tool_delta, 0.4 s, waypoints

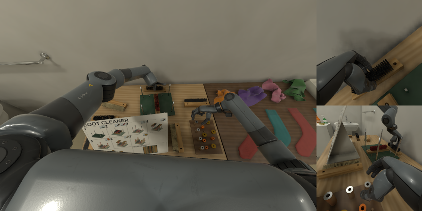R 263 661 269, -29 85 -44, -83 0 55, 49, tips 17 14 124, 26 79 125, 6 79 125, -13 40 67. L -29 700 582, 0 100 0, -1 0 -100, 31, tips 17 -23 123, 26 -71 124, 6 -71 124, -13 -40 67. Base. Head 4 60. Camera 741, 0 87 50, 100 0 0

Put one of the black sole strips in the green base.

R500500500500500500501t500500500i500500500m500500500r500500499 L499500500500500500493t500495500i500504500m500504500r500500500 B500500500
